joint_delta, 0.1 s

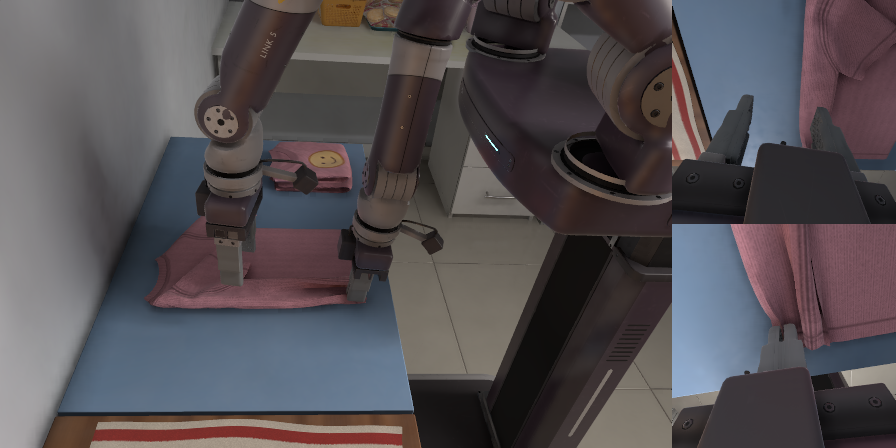R joints -50 42 56 72 138 -9 -88, 301 63 801, 11 -3 -99, 0 -100 3, 2. L joints -10 46 22 86 0 26 0, 478 115 910, 0 0 -100, -16 -99 0, 60. Torso joints 802. Base. Camera 410 660 1391, -9 -79 -60, -100 5 7

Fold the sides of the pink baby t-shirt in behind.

R499505491505505496496506 L500500500500501500499500 B500500500
